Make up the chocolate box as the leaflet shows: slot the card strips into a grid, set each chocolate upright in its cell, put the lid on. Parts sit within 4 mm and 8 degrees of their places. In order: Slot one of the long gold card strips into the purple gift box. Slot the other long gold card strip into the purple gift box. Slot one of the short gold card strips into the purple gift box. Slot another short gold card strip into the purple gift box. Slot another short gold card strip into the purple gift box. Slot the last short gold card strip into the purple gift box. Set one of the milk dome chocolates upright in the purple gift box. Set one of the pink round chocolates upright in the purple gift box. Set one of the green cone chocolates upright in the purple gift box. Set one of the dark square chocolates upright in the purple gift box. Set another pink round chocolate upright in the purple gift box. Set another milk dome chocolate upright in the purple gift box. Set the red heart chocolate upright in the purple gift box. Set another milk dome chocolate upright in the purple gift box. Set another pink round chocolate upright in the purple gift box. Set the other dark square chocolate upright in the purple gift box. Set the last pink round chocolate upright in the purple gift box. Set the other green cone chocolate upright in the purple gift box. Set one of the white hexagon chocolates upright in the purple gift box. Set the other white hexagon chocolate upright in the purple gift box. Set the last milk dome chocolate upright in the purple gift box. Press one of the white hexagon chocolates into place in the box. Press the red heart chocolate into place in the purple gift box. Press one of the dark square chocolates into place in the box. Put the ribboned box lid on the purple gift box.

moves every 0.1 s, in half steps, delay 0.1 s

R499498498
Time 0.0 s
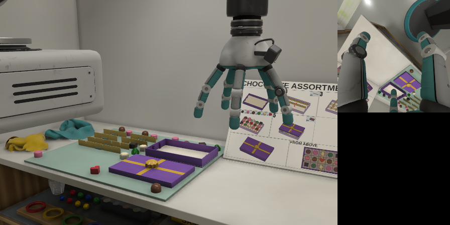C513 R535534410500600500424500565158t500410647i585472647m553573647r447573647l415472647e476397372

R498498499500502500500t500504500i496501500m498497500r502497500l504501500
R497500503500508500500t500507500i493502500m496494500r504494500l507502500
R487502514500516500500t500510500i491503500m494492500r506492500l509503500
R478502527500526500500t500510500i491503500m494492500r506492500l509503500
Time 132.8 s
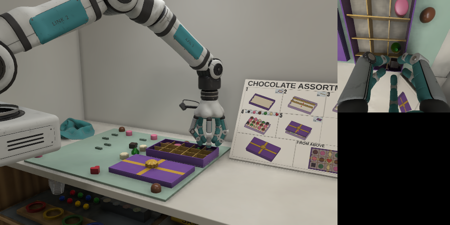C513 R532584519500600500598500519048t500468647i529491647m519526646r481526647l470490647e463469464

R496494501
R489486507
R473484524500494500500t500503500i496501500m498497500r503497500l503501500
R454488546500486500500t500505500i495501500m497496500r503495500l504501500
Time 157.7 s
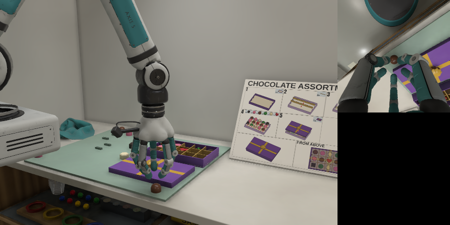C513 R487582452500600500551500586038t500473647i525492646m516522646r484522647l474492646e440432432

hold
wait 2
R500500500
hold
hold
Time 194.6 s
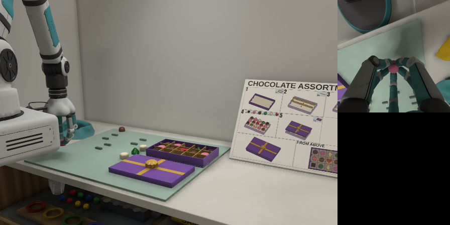C513 R409581520499600500525500597022t500480647i518494647m511515647r489515647l482494646e405434462

R609498481
R609498481
R609498483
R609498483
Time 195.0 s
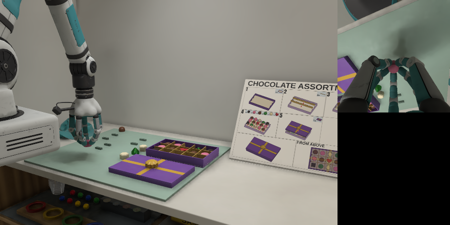C513 R432581517499600500525500597022t500480647i518494647m511515647r489515647l482494646e416435461

R609500481
R609500481
R609498481
R609498483
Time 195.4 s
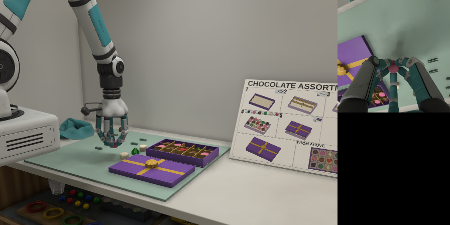C513 R453581514499600500525500597022t500480647i518494647m511515647r489515647l482494646e424436460

R609498483
R609498481
R609498481t500508496i489503494m495490494r507492495
R609498481
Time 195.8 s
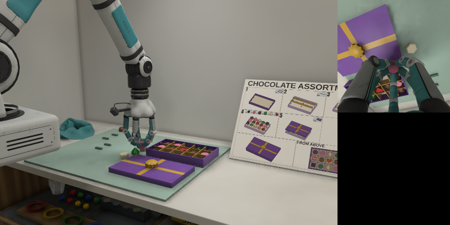C513 R479581511499600500525500597022t500480647i518494647m511515647r489515647l482494646e437441459

R609498483
R609498483
R605500482
R591506483
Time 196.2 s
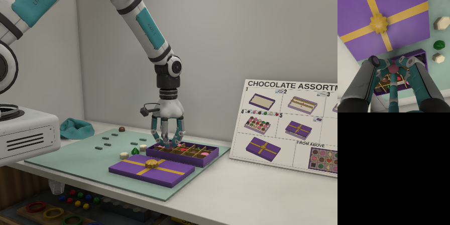C513 R503581508499600500525500597022t500480646i518494647m511515647r489515647l482494646e449448458

R571512487
R541512491
R515508496
R503504497
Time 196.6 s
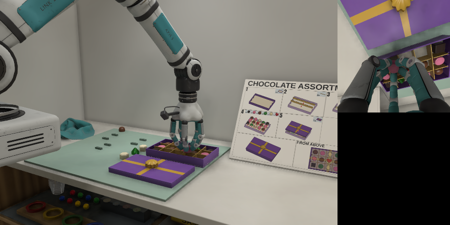C513 R513584506499600500525500597022t500480646i518494647m511515647r489515647l482494646e454453458

R499500498
hold
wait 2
R499504498500502500500
R499508496
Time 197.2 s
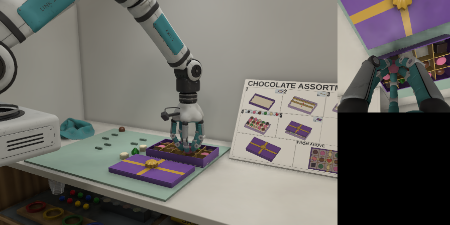C513 R513584506500600500525500597022t500480646i518494647m511515647r489515647l482494646e455453458

R499510496
R499510498
hold
Rt500506497i491502496m496493496r505494497l508502496
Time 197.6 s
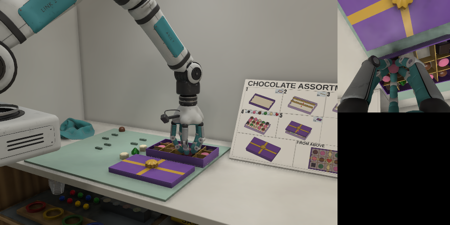C513 R513587506500600500526500597022t500480646i518494647m511515647r489515647l482494646e455454459

Rt500502499i497501499m498498499r502498499l503501499
Rt500499500i501500500m501500500r500501500l499500500
hold
R499494498t500499500m500500499r500500499
